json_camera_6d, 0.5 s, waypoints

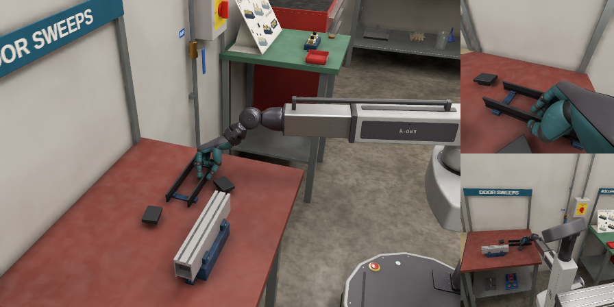R -80 67 1328, -18 98 6, -94 -19 28, 13, tips 15 34 122, 23 62 123, 6 61 123, -9 32 78, -18 33 70. Base. Camera 834, 0 -83 -56
{"arm": {"position": [-0.080, 0.067, 1.328], "rotation": [-0.283, 0.004, -0.959, -0.942, -0.188, 0.277], "gripper": 0.013, "thumb": [0.015, 0.034, 0.122], "index": [0.023, 0.062, 0.123], "middle": [0.006, 0.061, 0.123], "ring": [-0.009, 0.032, 0.078], "little": [-0.018, 0.033, 0.070]}, "base": [0.000, 0.000, 0.000]}

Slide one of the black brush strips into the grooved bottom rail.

{"arm": {"position": [-0.080, 0.067, 1.328], "rotation": [-0.283, 0.004, -0.959, -0.942, -0.188, 0.277], "gripper": 0.000, "thumb": [0.015, 0.041, 0.122], "index": [0.023, 0.059, 0.122], "middle": [0.006, 0.054, 0.123], "ring": [-0.009, 0.031, 0.078], "little": [-0.018, 0.033, 0.071]}, "base": [0.000, 0.000, 0.000]}
